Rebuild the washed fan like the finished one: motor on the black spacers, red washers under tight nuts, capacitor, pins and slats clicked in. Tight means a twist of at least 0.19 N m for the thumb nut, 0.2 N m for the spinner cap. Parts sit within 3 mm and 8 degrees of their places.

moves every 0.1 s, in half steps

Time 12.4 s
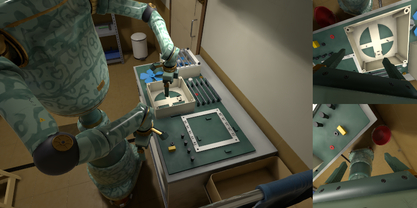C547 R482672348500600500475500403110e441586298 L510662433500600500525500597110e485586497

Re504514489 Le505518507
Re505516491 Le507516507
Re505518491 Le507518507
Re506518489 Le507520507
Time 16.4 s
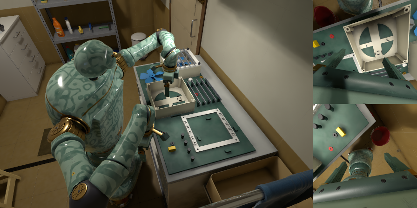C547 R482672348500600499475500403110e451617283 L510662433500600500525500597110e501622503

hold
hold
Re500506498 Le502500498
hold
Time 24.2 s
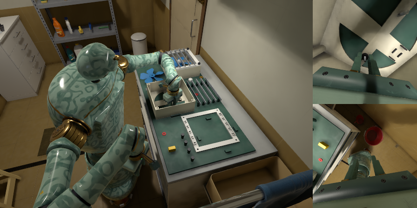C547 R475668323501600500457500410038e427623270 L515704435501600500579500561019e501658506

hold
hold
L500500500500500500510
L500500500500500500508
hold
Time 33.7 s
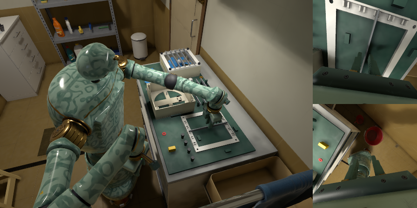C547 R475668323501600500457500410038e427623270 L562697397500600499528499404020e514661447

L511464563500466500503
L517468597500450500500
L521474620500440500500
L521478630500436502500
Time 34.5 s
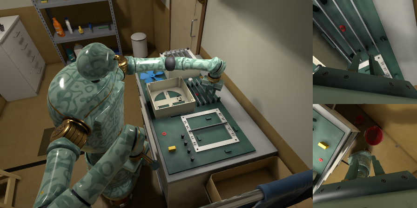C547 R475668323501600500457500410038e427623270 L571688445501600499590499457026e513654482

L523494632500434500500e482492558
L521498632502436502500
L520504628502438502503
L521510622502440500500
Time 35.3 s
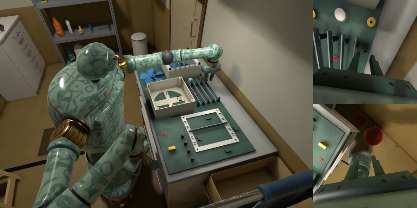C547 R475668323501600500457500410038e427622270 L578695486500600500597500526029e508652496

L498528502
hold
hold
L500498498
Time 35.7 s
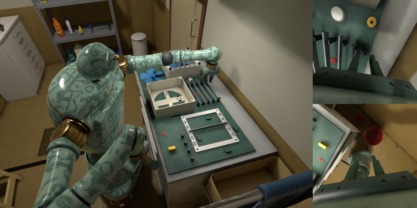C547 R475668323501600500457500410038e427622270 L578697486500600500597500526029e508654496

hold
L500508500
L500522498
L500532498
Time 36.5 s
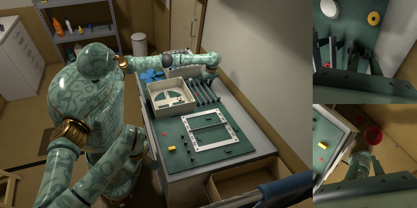C547 R475668323501600500457500410038e427622270 L579705485500600500597500525029e507658495

hold
L498498500498498500486
L500498500
L500498500500500500500
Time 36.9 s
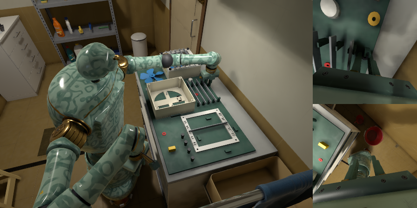C547 R475668323501600500457500410038e427622270 L579705485500600499596500526018e507658495

hold
hold
hold
L498482502
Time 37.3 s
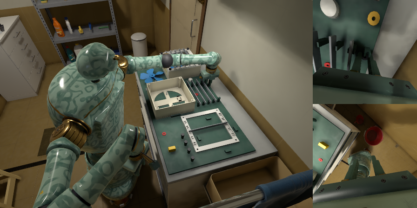C547 R475668323501600500457500410038e427622270 L579705485500600500597500526018e507658495

L498460500
L496430499500506500500
L487408494500514500500
L461404488500524500500
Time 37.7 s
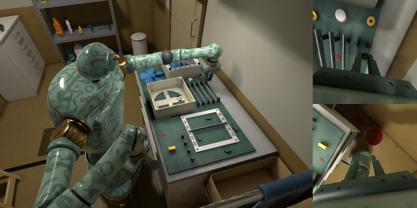C547 R475668323501600500457500410038e427622270 L577690484501600499598499519018e508652496

L434416483500532500500
L404436474500536500500
L383456468498538502500
L370476464499540504500
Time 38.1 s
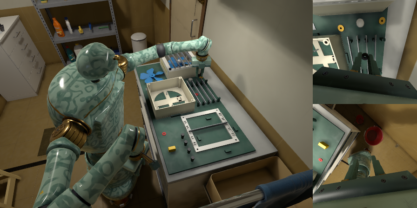C547 R475668323501600500457500410038e427622270 L557677479502600500600498493018e499648511

L366492462499542504500
L366506462499540504500
L366518462499540504500
L370530462499540504500
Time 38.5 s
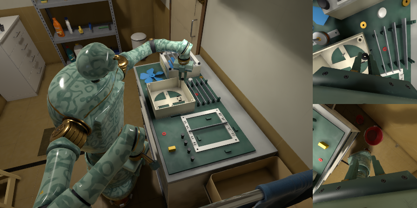C547 R475668323501600500457500410038e427623270 L529679471502600500594498465018e486646523

L374542463501540504500
L391556468501538504500
L410566475499534504500
L447560485498524502500
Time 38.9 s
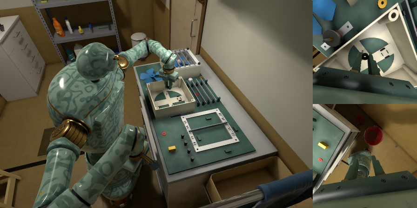C547 R475668323501600500457500410038e427622270 L509691465500600500582500442018e478647528

L477544494498514500500
L493524497
hold
hold
hold
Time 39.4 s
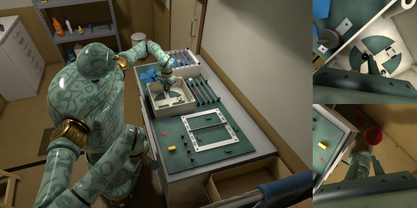C547 R475668323501600500457500410038e427622270 L507695464500600500579499439018e476648529

L500500500
L500504502
L498508500
L498510500
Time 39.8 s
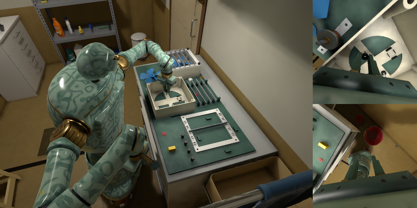C547 R475668323501600500457500410038e427622270 L507697464501600500579499439018e476648529

L498510500
L500510500
L500510500
L500510500
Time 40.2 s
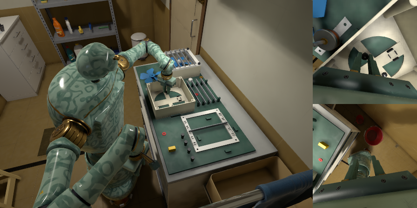C547 R475668323501600500457500410038e427622270 L508699465500600500579499439018e476649529

L498510500
L498512500
L498512500
L500510500
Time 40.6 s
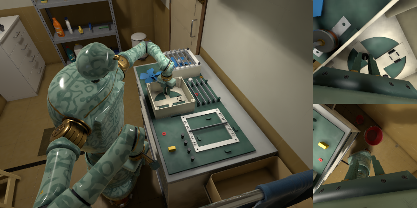C547 R475668323501600500457500410038e427622270 L507702465500600500579499439018e475650529

L500510500
L500510500
L498508500
hold
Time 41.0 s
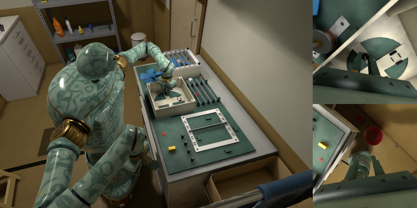C547 R475668323501600500457500410038e427622270 L508704465500600500579499439018e475650529

hold
hold
L500500500500500500510
L500500500500500500508
hold
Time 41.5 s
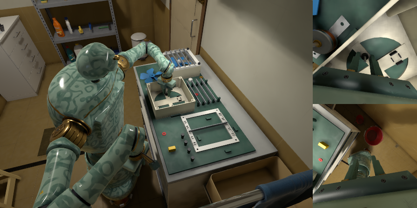C547 R475668323501600500457500410038e427622270 L508704465500600500579499439026e475650529

hold
L500492500
L500480500
L498456500
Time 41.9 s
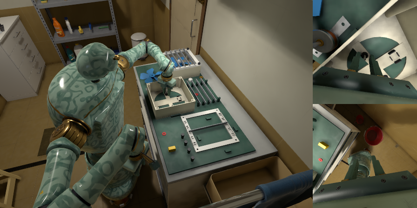C547 R475668323501600500457500410038e427622270 L508701465500600500579499439026e475650529

L498430500
L498412500
L500406500
L500420500
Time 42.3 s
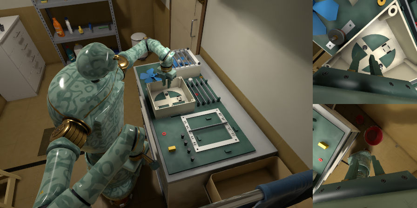C547 R475668323501600500457500410038e427622270 L507683465501600499579499439026e477646529

L500444500
L498470500
L498488500
hold
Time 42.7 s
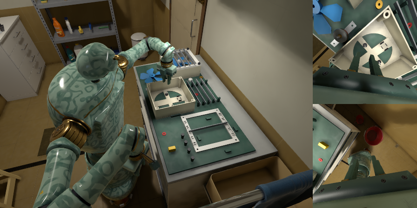C547 R475668323501600500457500410038e427622270 L507677465500600499579499439026e479644528

L500498500
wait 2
B496498505
B485494518
B472488534
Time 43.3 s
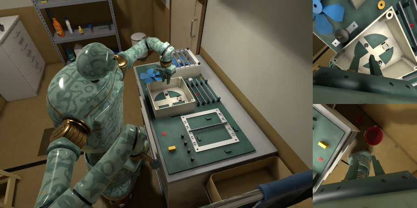C547 R475668324500600500459500409038e427623271 L504678466500600500581500441026e474644529

B465485541
B469487537
B482493521
hold
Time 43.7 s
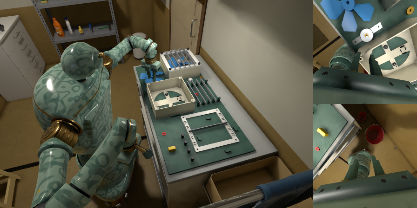C547 R468667331501600500468500405038e428622272 L484677475501600499586499449026e449644534

hold
hold
hold
hold
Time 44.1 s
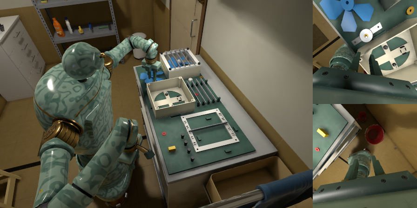C547 R469668330501600500468500405038e428622272 L485677475500600500586499449026e450644534

hold
hold
hold
L501498508500490500509
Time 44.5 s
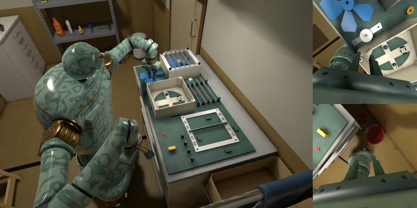C547 R469668330501600500468500405038e428622272 L485677475500600500586499449026e450644534

L507500519500476500532
L514506532500454500500
L518514544500438500509
L517524542502430500500
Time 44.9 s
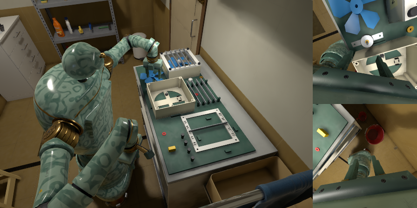C547 R469668330501600500468500405038e428622272 L488679481500600499597500477068e445643536

L514534532502434500500
L507534517500454500500
L501526508500476498500
L498512502500490498500
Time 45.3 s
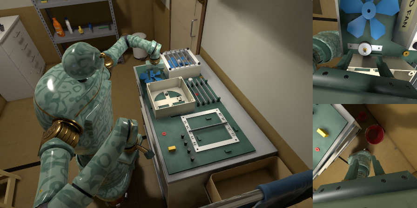C547 R469668330501600500468500405038e428623272 L490685485500600500599500511068e441643537

L498504500
hold
hold
L500516498
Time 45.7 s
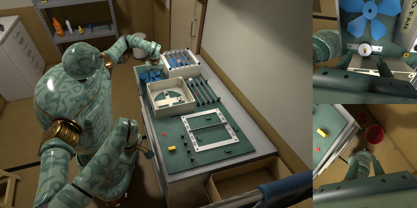C547 R469668330501600500468500405038e428622272 L490686485501600500599499513068e441643537

L500536498
L500552500
L500558500
L498554500500500500500
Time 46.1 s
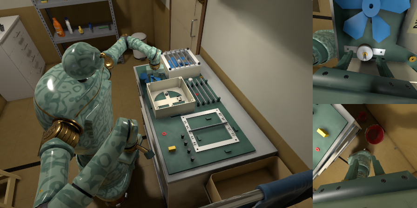C547 R469668330501600500468500405038e428622272 L490696485501600500599499513068e440644538

L498544498
L500526498
L500508500
hold
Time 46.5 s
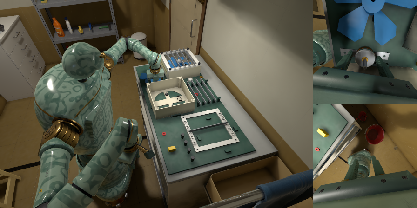C547 R469668330501600500468500405038e428622272 L490702485501600500599499513068e440645537

L498498500500500500477
hold
hold
hold
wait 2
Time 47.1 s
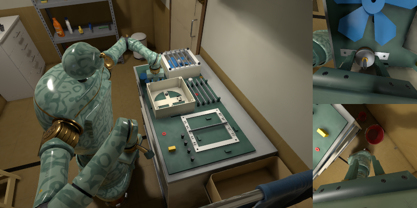C547 R469668330501600500468500405038e428622272 L490702485501600500599499513053e440645538

L500484500
L500464500
L500430500
L500402500500502500500
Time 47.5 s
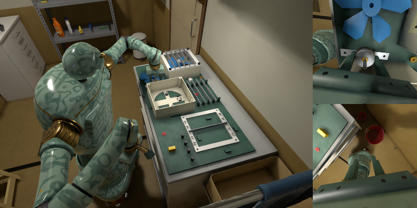C547 R469668330501600500468500405038e428622272 L490692485500600500599500513053e440644538

L500398500502510500500
L503410495502520500500
L511420482500538500500
L521428468500558500500
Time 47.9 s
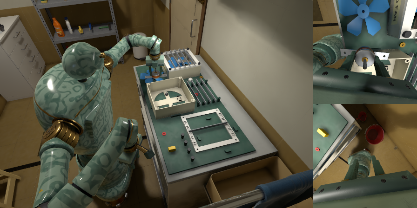C547 R469668331501600500468500405038e428622272 L491674483500600500600500493053e446643536

L535450445500570500500e579490464
L546476427500576500500e586482455
L550502416500580498500e583486449
L552524412500584498500e580502444
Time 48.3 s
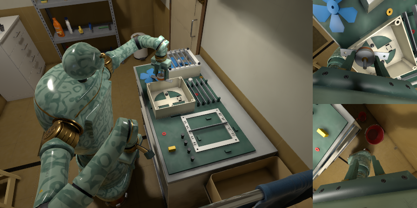C547 R469668330501600500468500405038e428623272 L501671467500600500580500440053e463641527

L552544414500586500500e575524438
L547560421498588500500e564550438
L538570437498582498500
L526574453498572498500
